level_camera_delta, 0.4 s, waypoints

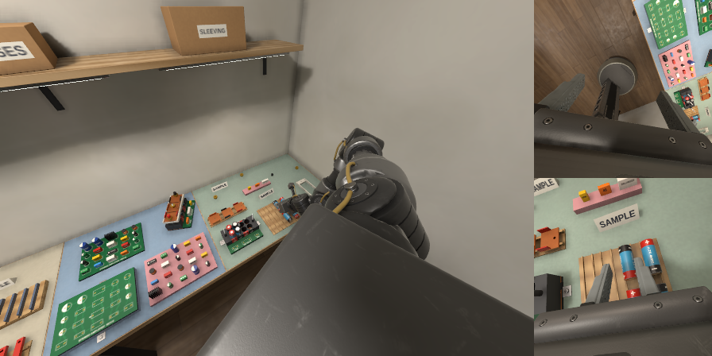R 71 735 576, -39 71 59, 85 4 52, 35. L -470 247 -84, 0 100 0, 14 0 99, 110. Base. Head -52 44. Camera 806, 0 69 72, 100 0 0

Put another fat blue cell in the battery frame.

R503542501503497497500 L500500500
